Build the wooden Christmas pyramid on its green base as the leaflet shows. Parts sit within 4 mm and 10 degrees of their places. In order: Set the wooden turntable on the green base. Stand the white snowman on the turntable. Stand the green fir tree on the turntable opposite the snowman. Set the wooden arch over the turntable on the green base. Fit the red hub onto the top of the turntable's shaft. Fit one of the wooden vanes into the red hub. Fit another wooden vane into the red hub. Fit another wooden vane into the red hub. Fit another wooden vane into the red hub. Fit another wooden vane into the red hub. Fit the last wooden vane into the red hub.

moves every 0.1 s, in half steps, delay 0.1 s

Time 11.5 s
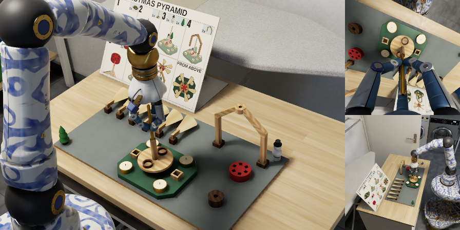C538 R472700498499600499434500575003t500490646i509505646m493504646e432596442

hold
Rt500504498i494497497m505497497
Rt500501500i500500499m501500500
R500498500t500499500i501501500m499501500
R500494500t500498500i501501500m499501500
R500484500t500498499i501501499m498501499
R500472500t500497499i502501499m498501499
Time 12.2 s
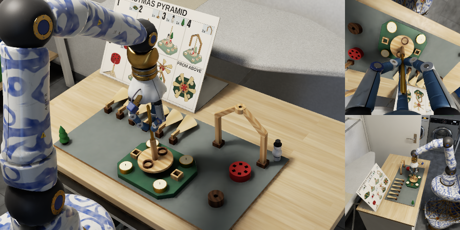C538 R472699498499600499434500575007t500488647i510506647m491505647e431596441

R502462499t500492500i507504500m492505500
R507458496t500487500i512507500m487507500
R530464483502494499500t500483501i515509501m484509501
R554476470502488499500t500482500i517510500m483510500
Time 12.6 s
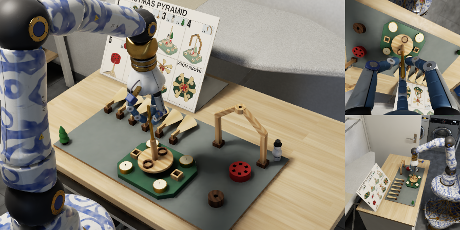C538 R473691497499600499434500575025t500478646i518510646m483510646e430595437

R577500466504478500500t500486500i514508500m486508500
R592520467507470501500i509505500
R601526475509466500500m495503500
R605522482509464500500
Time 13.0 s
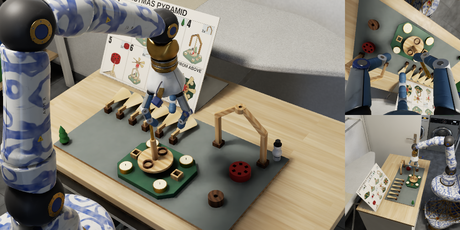C538 R489692491498600503422497562060t500462646i533519647m468519646e437597440

R607516490507464501500e557528541
R607512495508464502500e566534541
R607508499510464501500
R608504501510464501500
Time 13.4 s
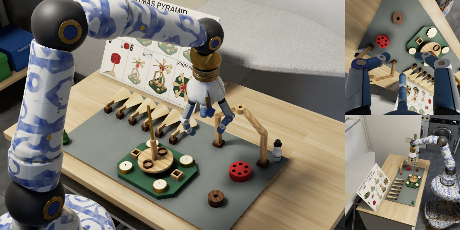C538 R511695489495600508409492540061t500461646i533519647m466519646e451603448

R609504506508466502500
R609508510508468502500
R606518516507478501500
R601530524504490500500
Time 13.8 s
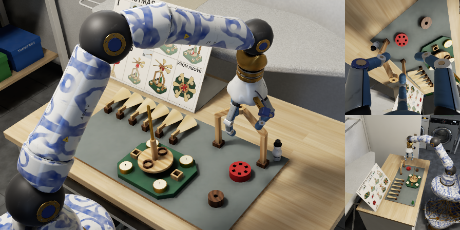C538 R534697490491599512402489516061t500461646i533519647m466519646e470617452

R586552534502496499500
R570568539
R548572537
R529566534
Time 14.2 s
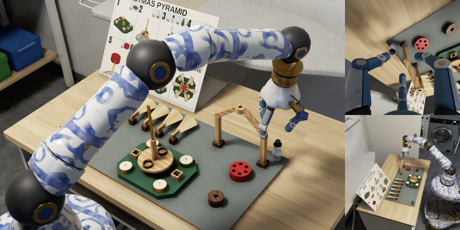C538 R551708497490599512402488513061t500461646i533519647m466519646e484637457

R514548529
R507528521
R504510511
hold
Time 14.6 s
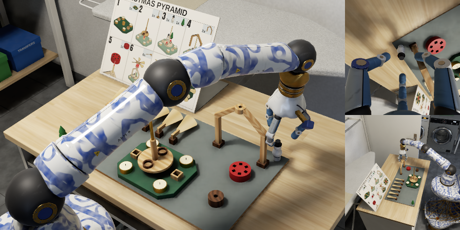C538 R554717502490599512402488513061t500461646i533519647m466519646e487644459

hold
hold
hold
hold
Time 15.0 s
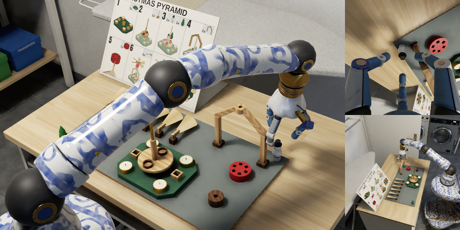C538 R554717502490599513402489513061t500461646i533519647m466519646e487644459

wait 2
R499518498507502501500t500505500i495497500m504497500
R497538499514502501500t500511500i490494500m509495500
R498558497520502503500t500512500i490494500m510494500
R499566498520502503500t500504500i497498500m504498500e510504485
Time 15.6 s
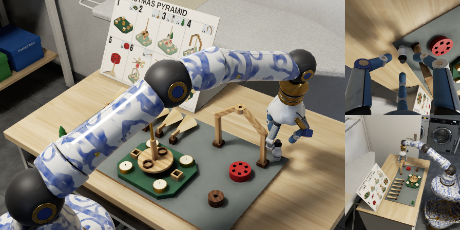C538 R554724502490597521402487513045t500470646i526515647m473516646e488643457

R499558498514502501500t500504499i494497498m505497499
R499540498t500502500i498499500m501499500
R499520498t500501500i498499500
Rt500503499i496497499m505497499
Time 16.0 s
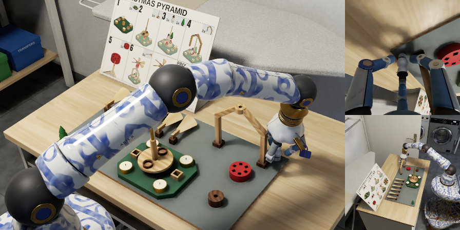C538 R554733502489596527402485513038t500474646i523513646m476514646e490645456

Rt500501500i499499500m501500500
Ri498499500m501499500
Rt500500501i500500501m500500501
Rt500505501i495497501m505497501
Rt500510500i496498500m509495500
Rt500505500i496498500m505498500
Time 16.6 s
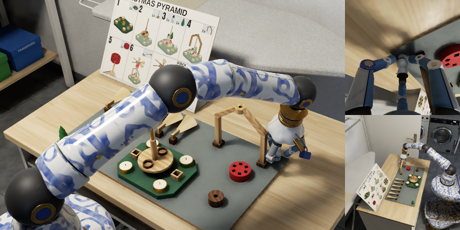C538 R553733502489596527402485513030t500477647i519511647m480512647e490645456

Rt500506500i495497500m505497500
Rt500502499i496497498m503498498
Rt500506497i492495496m507495496
Rt500507496i490494494m510494494
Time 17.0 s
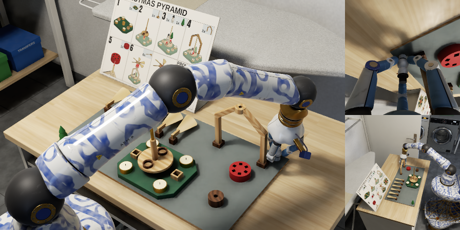C538 R553733502489596527402485513023t500481647i517510647m483510647e490645456

Rt500506497i492496496m508496496
hold
Rm507497497
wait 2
R500486500
R500472496500502500500
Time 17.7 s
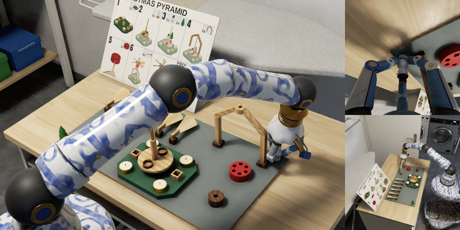C538 R553733502489596527402485513022t500481646i517509646m484509646e489644456

R496464477500512500500
R493468456500528500500
R491474443500546500500
R489482440498560501500
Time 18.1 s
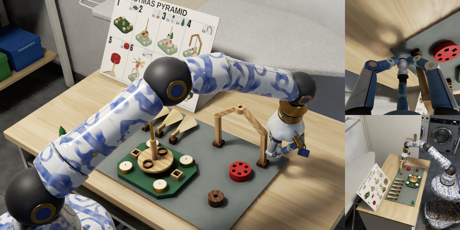C538 R553726496493596529405485526021t500482646i516509646m484509646e485633452

R487488441498568501500t500506497i491495496m508495496
R486490442498570501500t500507497i490494495m509494495
R482492444500570500500t500508497i489494495m510494495e453450501
R479492446499568498500e451456507
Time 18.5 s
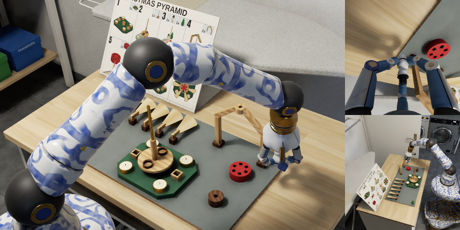C538 R551724484507596529428485568021t500482646i516509646m484509646e477621450

R472494449497568499500
R466494452498568501500
R458496462498568501500
R450496473498568501500
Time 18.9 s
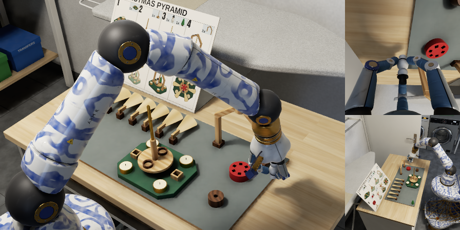C538 R545722473520595522469485594021t500482646i516509646m484509646e466613451

R445498492498568501500
R444500506498570501500
R446502523498570501500e429506570
R451502535498570501500e427518582
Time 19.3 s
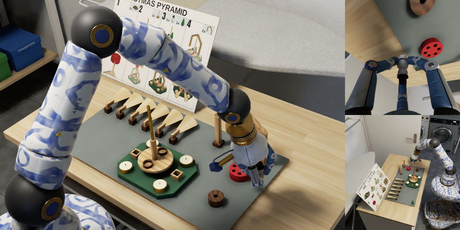C538 R534722471528596510518485597021t500482646i516509646m484509646e453611460

R455502542498568501500e427532587
R459502546497568499500
R459504557497558499500
R456506568499546498500
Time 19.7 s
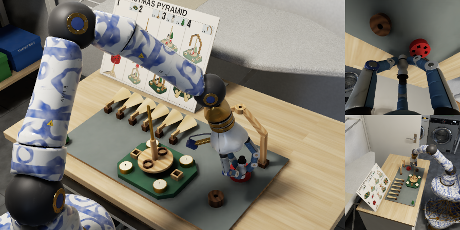C538 R524723480529596495562486577021t500482646i516509646m484509646e438618477

R453510579500526500500
R452514586500510500500
R456520582t500506497i491495496m507495497
R466522570t500505498i493496497m506496498
